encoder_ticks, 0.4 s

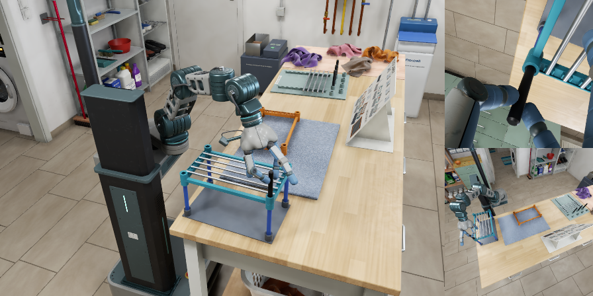R joints 119 5 29 54 -10 73 -83, -313 -607 1131, -20 -37 -91, 85 -52 3, 9, tips 0 -13 156, 97 0 155, 0 15 157, -97 0 156. Torso joints 573. Base. Camera -1181 -821 1812, 78 32 -55, 35 -93 -4
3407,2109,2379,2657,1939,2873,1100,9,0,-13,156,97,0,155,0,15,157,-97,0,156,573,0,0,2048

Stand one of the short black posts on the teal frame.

3422,2095,2338,2655,1900,2914,1134,40,0,-30,156,112,0,147,0,30,156,-115,0,145,573,0,0,2048
